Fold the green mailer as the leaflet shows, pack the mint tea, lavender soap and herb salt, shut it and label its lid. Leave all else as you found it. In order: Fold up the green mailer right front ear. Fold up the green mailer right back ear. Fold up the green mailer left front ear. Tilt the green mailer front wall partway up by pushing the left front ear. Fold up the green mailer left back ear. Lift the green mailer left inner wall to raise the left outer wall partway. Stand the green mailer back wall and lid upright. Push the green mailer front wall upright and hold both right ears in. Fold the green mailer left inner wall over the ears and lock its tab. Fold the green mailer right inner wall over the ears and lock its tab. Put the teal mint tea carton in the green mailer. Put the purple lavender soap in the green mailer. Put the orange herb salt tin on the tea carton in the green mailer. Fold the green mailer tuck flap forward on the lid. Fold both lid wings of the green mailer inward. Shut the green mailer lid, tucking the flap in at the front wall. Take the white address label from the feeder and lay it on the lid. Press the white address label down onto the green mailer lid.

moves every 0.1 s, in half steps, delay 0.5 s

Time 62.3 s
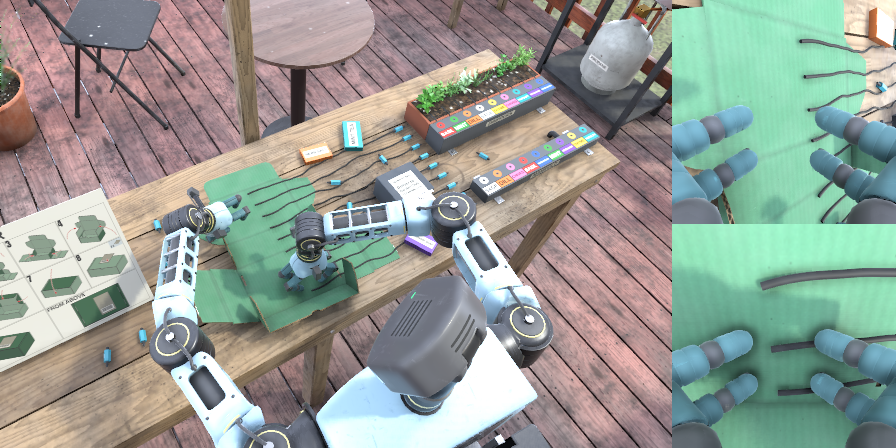C555 R501792407500600500588500547039t519472612i519528612m481528612r481472612e576720406 L453778443536572559574439529039t519528612i519472612m481473612r481528612e445729335

L547480416525500517500
L548496415525500517500
L548514415525500517500m500498501
Rt500498501 L545526422525500517500
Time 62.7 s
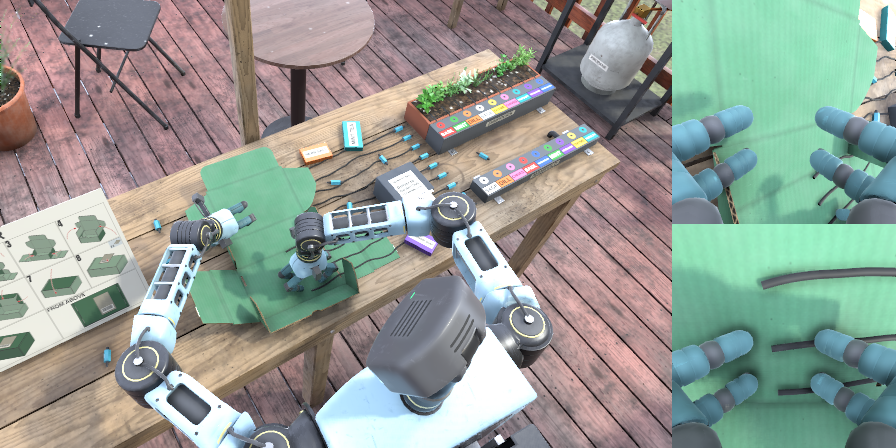C555 R501792407500600500588500547039t519472612i519528612m481528612r481472612e576720406 L456771435529568568579444523039t519528612i519472612m481472612r481528612e433727322

L529526451
L511520484m500496502
L498514504501500497500
hold
